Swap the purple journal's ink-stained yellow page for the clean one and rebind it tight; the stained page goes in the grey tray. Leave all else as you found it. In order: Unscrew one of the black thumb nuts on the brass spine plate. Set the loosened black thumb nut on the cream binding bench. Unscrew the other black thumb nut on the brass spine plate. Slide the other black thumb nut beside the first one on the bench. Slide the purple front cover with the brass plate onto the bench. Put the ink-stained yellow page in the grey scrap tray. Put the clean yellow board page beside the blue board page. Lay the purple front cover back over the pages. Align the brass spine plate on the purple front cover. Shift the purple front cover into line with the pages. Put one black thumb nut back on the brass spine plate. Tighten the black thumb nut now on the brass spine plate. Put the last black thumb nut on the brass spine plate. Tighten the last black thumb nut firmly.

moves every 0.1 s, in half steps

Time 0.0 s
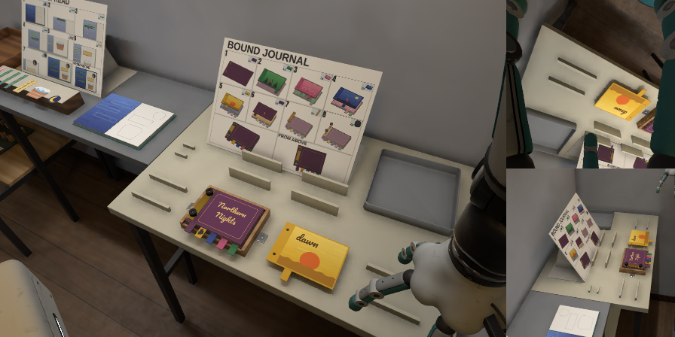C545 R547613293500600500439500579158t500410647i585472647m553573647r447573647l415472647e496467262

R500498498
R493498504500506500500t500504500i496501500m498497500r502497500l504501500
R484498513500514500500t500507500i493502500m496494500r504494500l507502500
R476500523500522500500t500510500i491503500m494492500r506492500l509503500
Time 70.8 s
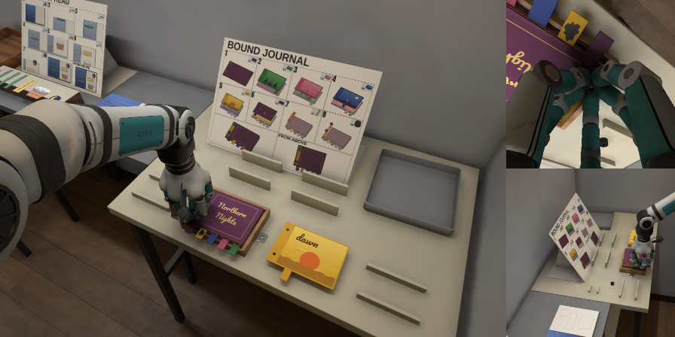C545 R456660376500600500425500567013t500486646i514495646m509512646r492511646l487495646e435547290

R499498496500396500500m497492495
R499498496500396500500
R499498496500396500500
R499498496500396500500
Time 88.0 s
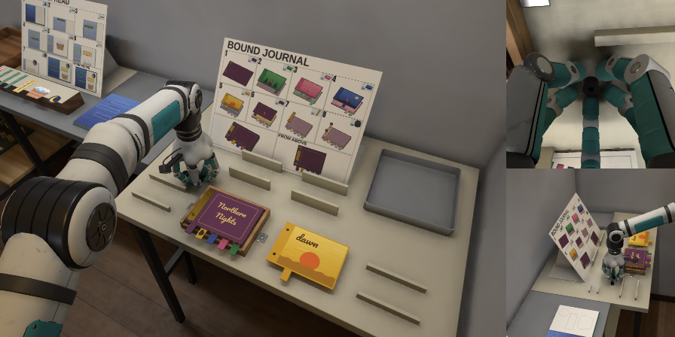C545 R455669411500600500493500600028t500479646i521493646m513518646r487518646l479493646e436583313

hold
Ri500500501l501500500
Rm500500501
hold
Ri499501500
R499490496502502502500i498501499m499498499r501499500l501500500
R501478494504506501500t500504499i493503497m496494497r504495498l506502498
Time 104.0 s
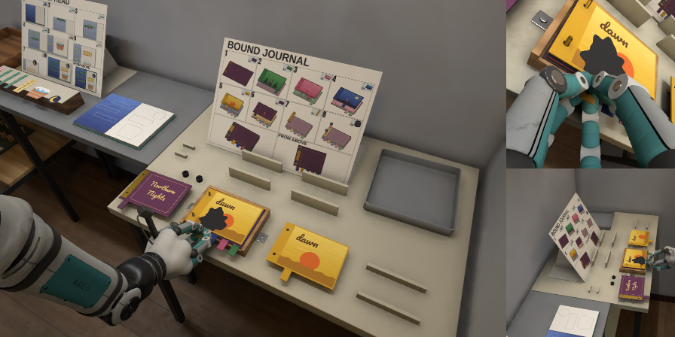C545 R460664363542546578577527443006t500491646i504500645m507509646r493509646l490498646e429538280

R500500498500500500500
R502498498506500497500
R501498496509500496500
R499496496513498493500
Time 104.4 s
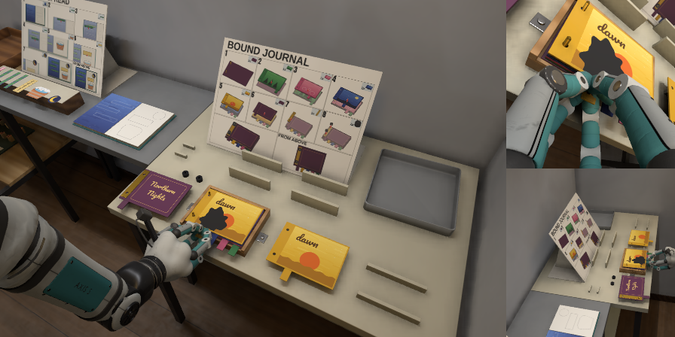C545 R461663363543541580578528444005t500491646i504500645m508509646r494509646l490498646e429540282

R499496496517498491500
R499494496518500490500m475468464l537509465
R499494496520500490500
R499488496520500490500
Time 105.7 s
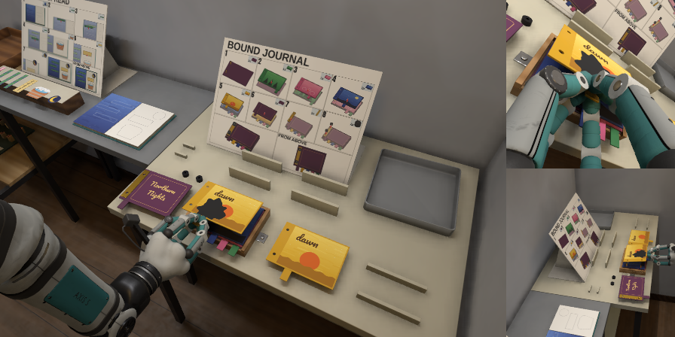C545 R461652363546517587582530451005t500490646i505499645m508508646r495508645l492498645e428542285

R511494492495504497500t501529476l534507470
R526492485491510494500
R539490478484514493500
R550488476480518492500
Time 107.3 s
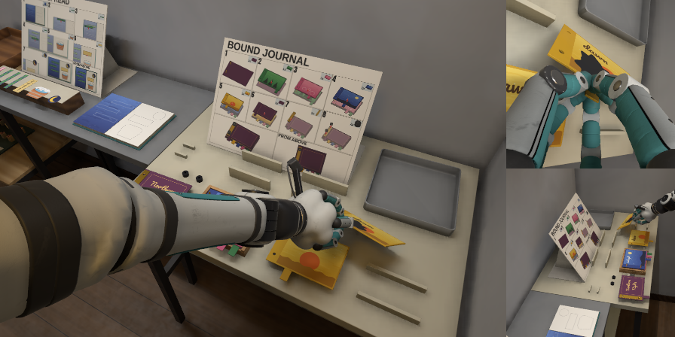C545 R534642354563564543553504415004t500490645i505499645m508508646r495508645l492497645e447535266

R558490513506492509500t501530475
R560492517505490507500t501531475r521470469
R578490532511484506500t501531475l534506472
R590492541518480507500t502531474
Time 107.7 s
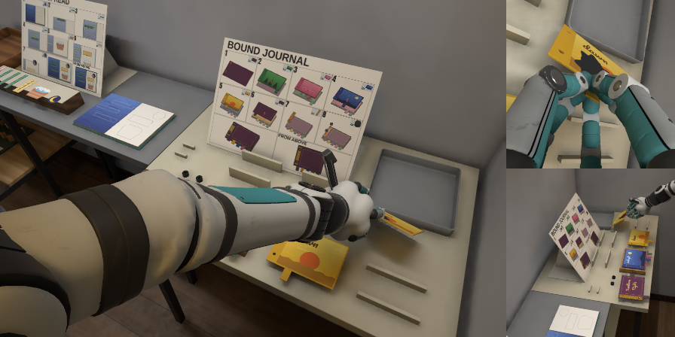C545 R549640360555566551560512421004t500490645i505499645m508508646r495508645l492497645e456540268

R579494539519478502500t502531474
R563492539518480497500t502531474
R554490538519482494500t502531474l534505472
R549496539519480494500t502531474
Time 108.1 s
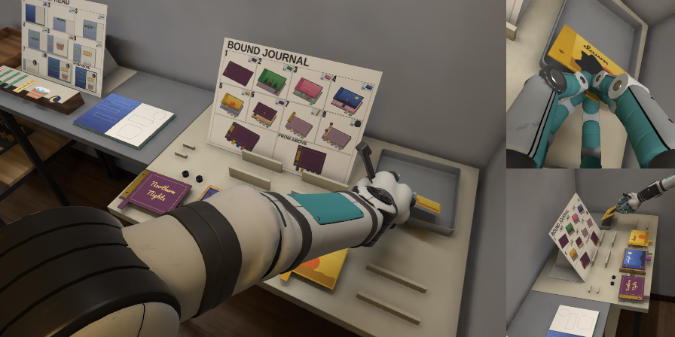C545 R563640369546558567571521433004t500490645i505499645m508508646r495508645l492497645e468549271

R547500540519480492500t502531474
R536502536517484491500t502531473r520470469
R523500526515490491500t502531473l533505472
R511498514509494494500t502531473
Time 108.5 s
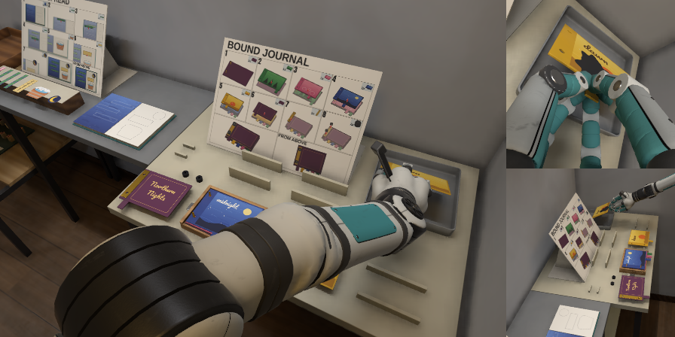C545 R571640377541547578579524444004t500490645i505499645m507508646r495508645l492497645e476558274

Rt502531473r520471470
Rt502531473
R498498498502500500500t502531473
R500498498t502531473
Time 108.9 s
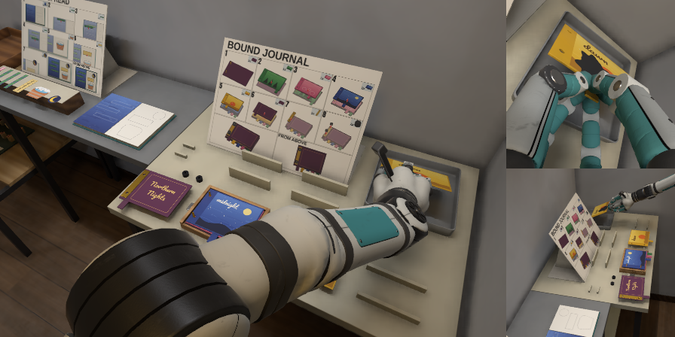C545 R571640378540545580580524446004t500490645i505499645m507508646r495508645l492497645e477559274

Rt502532473l533505473
R500498498t502532473
R505502503t502532473
R512506510t502532472
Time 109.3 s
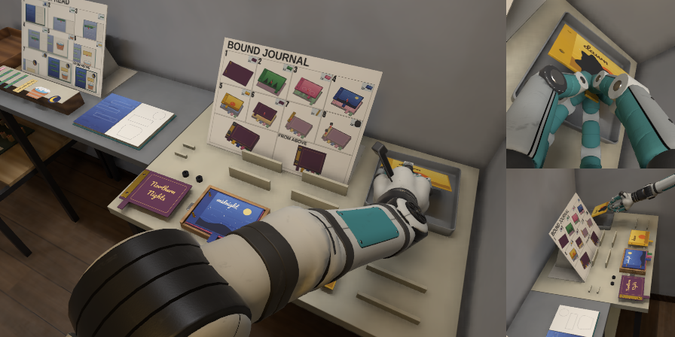C545 R572640379540545580580524446004t500490645i505499645m507508646r495508645l492497645e477560275

R523516524500498500500t502532472
R533524534498498498500t502532472
R536538540t502532472
R536544540500498498500t502532472r520471471
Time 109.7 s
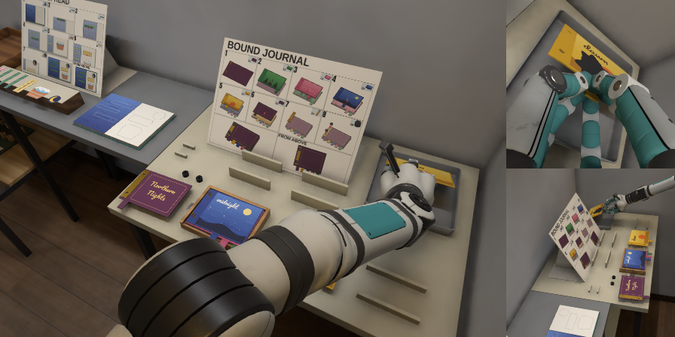C545 R578646386540546579581523446004t500490645i505499645m507508646r495508645l492497645e482571279

R529548533t502532472
R519546523500498498500t502532472
R508532511t502532472l532505474
R502518502496500501500t502532472
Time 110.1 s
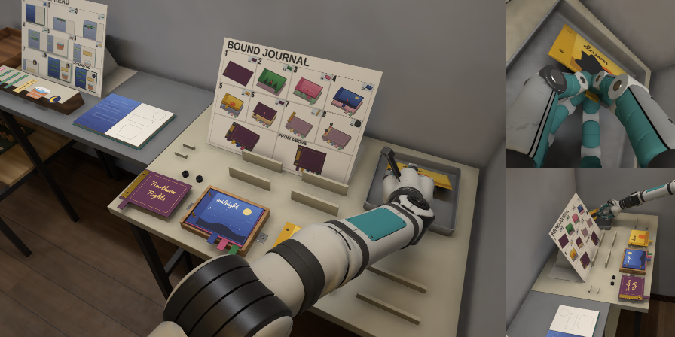C545 R583656392538547580582522447004t500490645i505499645m507508646r495508645l492497645e486584283

R500506498494500501500t502532472
R499502496493500504500t502532471r519471471
R499502496493500504500t502532471l532504474
R499500496493500504500t502532471
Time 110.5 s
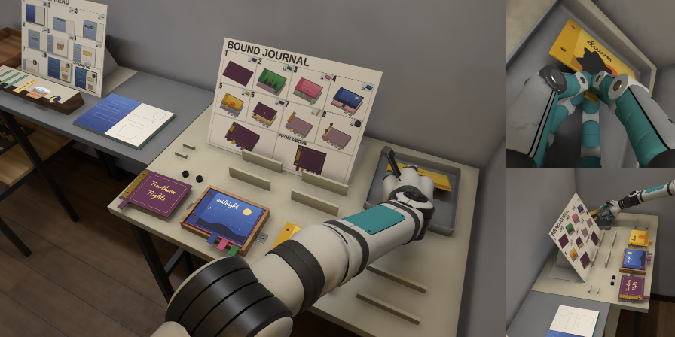C545 R583657392538551577582521446004t500491645i505499645m508508646r494508645l492497645e486586284

R497502496493502505500t502532472i466510464m475468464
R497502496491502506500t502532472
R497502496491500504500t502532471
R497502494491500504500t502532471
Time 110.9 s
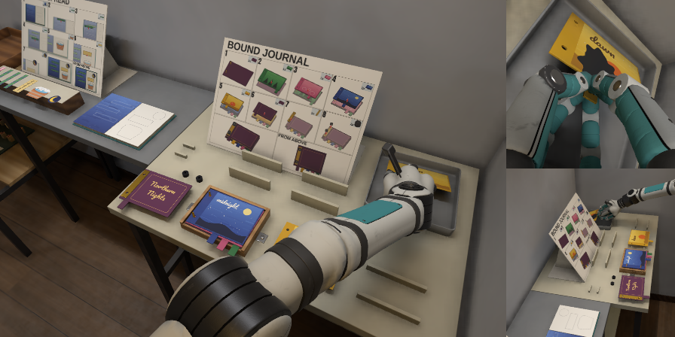C545 R583658392537557574581520445005t500491645i504499645m508508646r494508645l491497646e486587284

R497502494491500506500t502532471
R497502496491500506500t502532471l533504473
R497504494489498506500t502532472
R497504494489498506500t502532472r521471471
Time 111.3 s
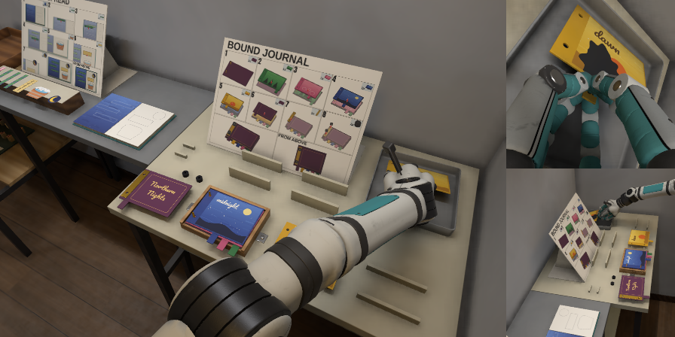C545 R583659391534563570580519444005t500491645i504499645m509508646r493508646l491497646e486589285

R497506495489500506500t502532471
R497506496487500507500t502532471r521471470l534504472
R497504496487500507500t500527479r523470467l537506467
R497506495489500506500t500524483i471509471m477473470r521474473l533506473
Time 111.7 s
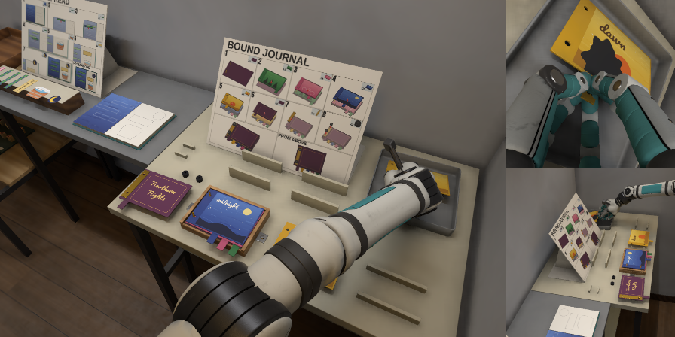C545 R583660391532569565580517442005t500491645i504499645m509507646r493508646l490497646e486593286

R497506495493500505500t500511494i486504490m489487490r510488491l516503491
Rt500500499i500501500m499500500r501500500l501500500
Rt500500499i500501500m500501500r500500499l500500499
Rt500500499i500500499r500500499l500499499
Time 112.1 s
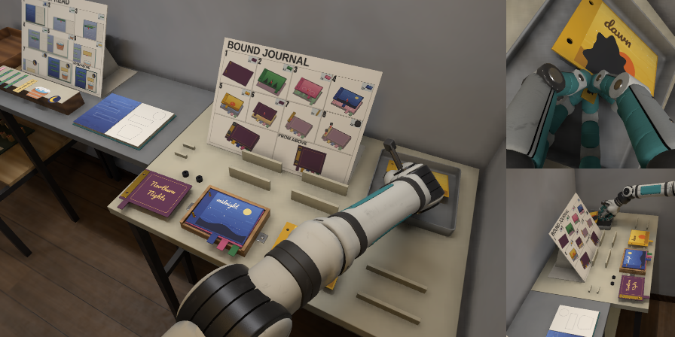C545 R582662390531572563579517442011t500488646i506499646m511510648r492510648l488497648e487595287

Ri500500499m499499499r500500499l500499499
Rt500499499i501499499m500500498r499501499l499499499
Rt500495500i506497500m501503499r497504499l494498499
Ri510496501m500503499r497505499l494497499
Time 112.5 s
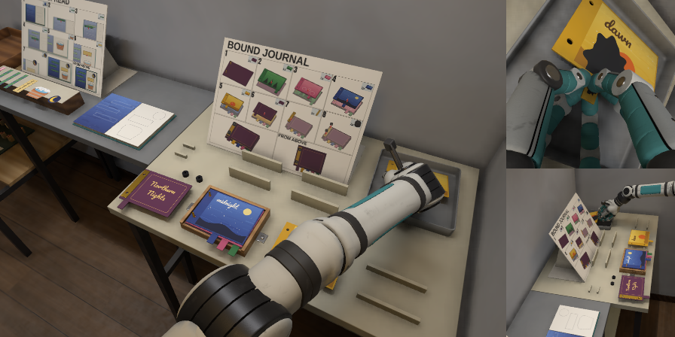C545 R582661390531572562579517442015t500486645i507498645m512512647r490512647l486496647e487595287

Rt500496501l495498500
Ri507498502m499502500r500502501l498499501
hold
hold
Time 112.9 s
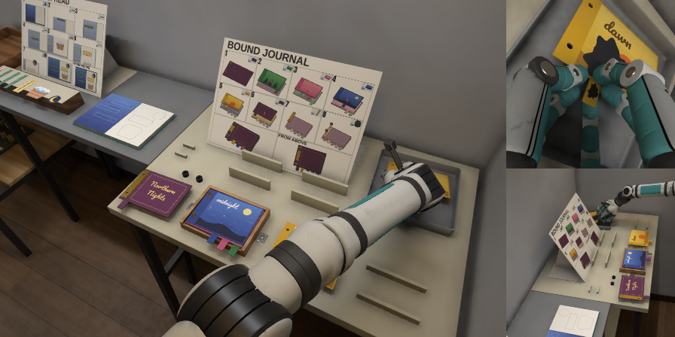C545 R582661390531572562579517442021t500482646i517495646m511515647r488516647l481494647e487595287

Ri501499500
R497496494
R496494491
R493494487r500499499
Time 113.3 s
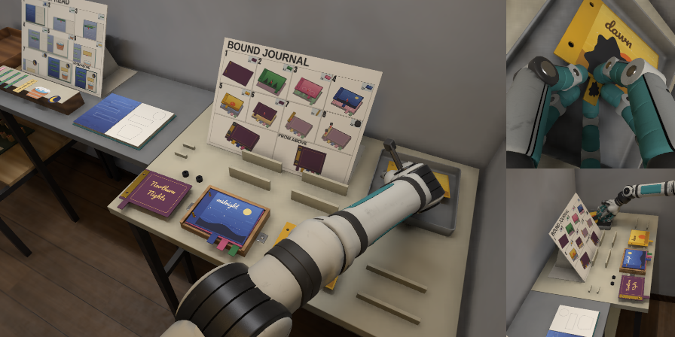C545 R582661390531572562579517442021t500482646i517494646m511515647r489516647l482494647e487593286

R491492483
R490490480t500497500i503499500m501502500r499502499l498499499
R490488480498502498500r499502500
R488486478497508496500m501502500
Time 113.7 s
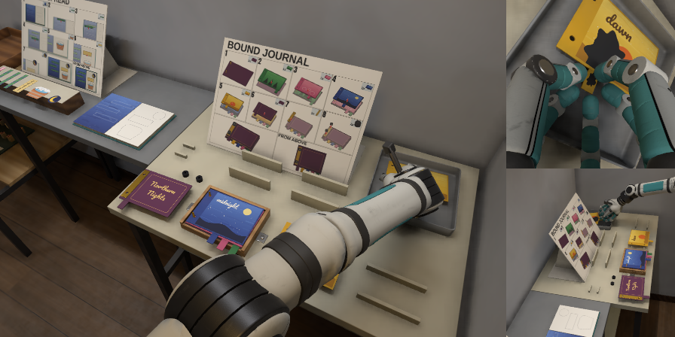C545 R580660386531572562579516441024t500480646i519494646m512516647r488516646l481494646e485585285

R479478474494514491500i501500500
R469468465493518487500
R455460456495516487500
R442458446497514486500
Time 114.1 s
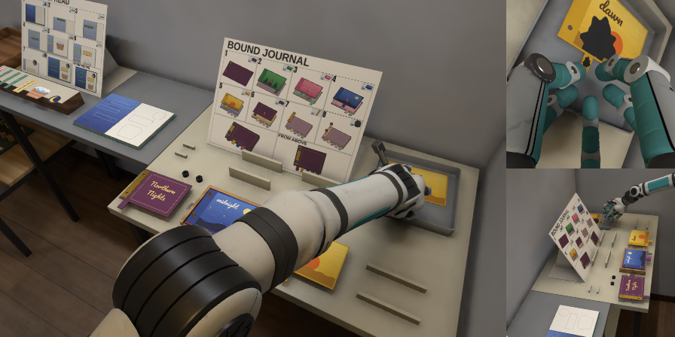C545 R574654379544571555573508432026t500479646i520494646m512517647r488517646l480493646e477567282

R428460435500512488500
R414466427500508490500
R407474422500504492500
R407482421501502496500
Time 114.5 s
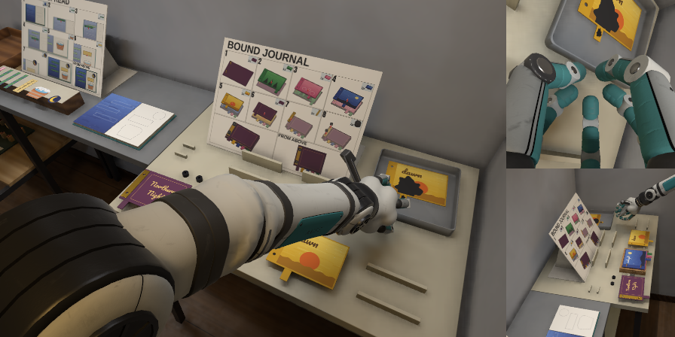C545 R557647365553566553569502428026t500479646i520494646m512517647r488517646l480493646e463547273

R409492422502500498500
R410498426504498499500
R406504429504496501500
R402508428505494503500
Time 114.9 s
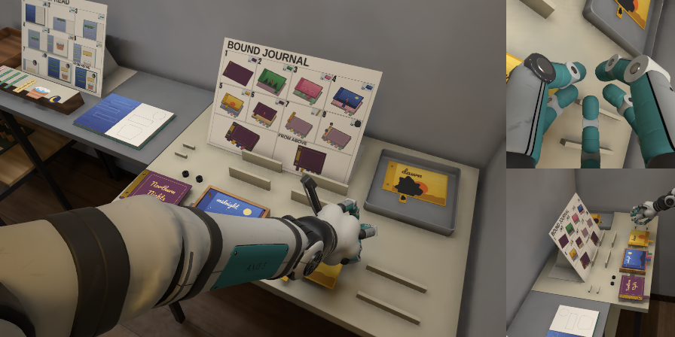C545 R537646349554564555570503428026t500479646i520494646m512517647r488517646l480493646e451535262

R400514428507494505500
R401522430507494507500
R402532436508494509500
R407540443510492510500
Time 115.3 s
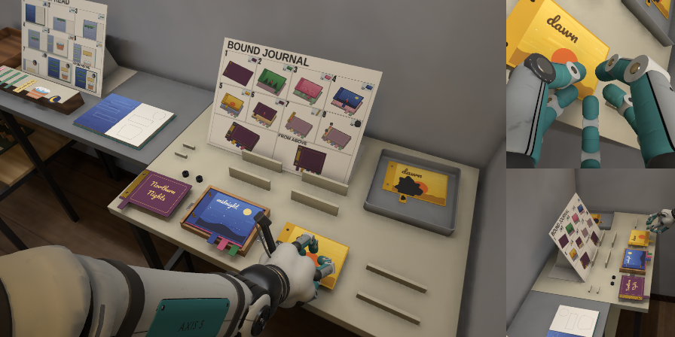C545 R515650334549563561573510432026t500479646i520494646m512517647r488517646l480493646e443529254

R424546458511492512500
R444548474509494515500
R465542489509494513500
R484532499508496511500
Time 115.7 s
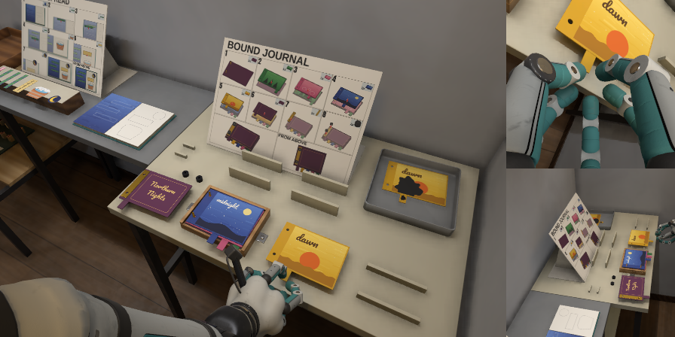C545 R502660329540562567574521437026t500479646i520494646m512517647r488517646l480493646e445530255

R494518501
hold
hold
R505502503
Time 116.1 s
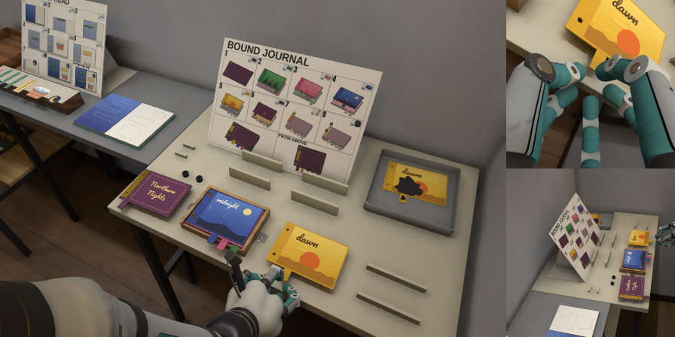C545 R501663329538562569574524438026t500479646i520494646m512517647r488517646l480493646e447531257

R508508511498500502500
R514514520
R520514527496498503500
R517512525
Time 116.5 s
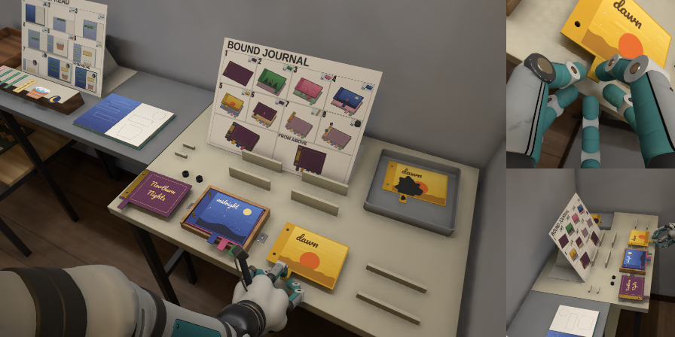C545 R504666334536564568574524438026t500479646i520494646m512517647r488517646l480493646e450533260

R512504520498500500500
R507500515
R506498511500500500500t500501500i499500500m499499500r500499500
R505498505t500504500i496501500m497496500r503496500l503502501
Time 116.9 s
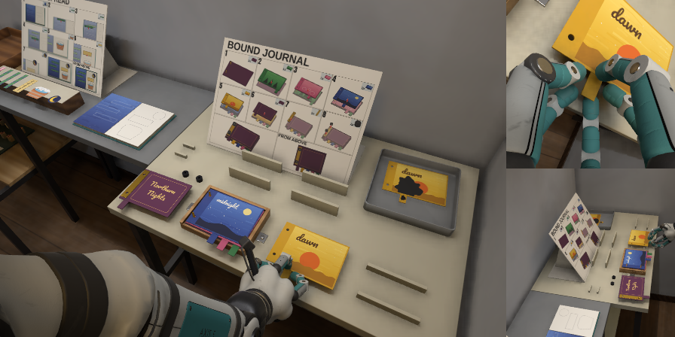C545 R506666338536564567574524437025t500479646i520494646m512517647r488517646l480493646e452535263

Rt500504500
Rt500504500i496501500m497496500r503496500l504502500
Rt500504500i495502500m497496500r503496500l505502500
Rt500504500m497496500r503496500l505501500
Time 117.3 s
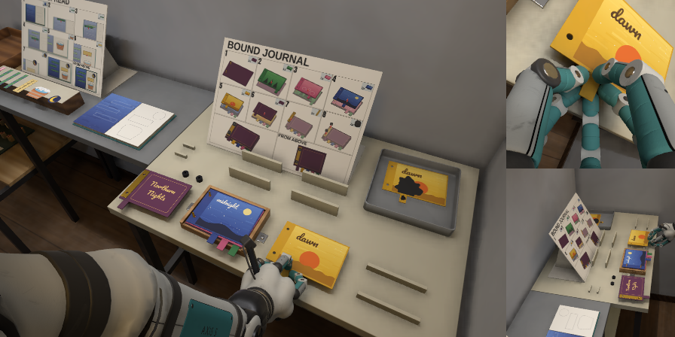C545 R506667338536565567574524437015t500484646i516495647m509512647r491512647l484495647e452535263

Rt500504500i495502500m497495500r503496500l505501500
Rt500499500i495502500m500499499r500500499l506502499
Ri495501500r500500499l501500499
Ri494502500
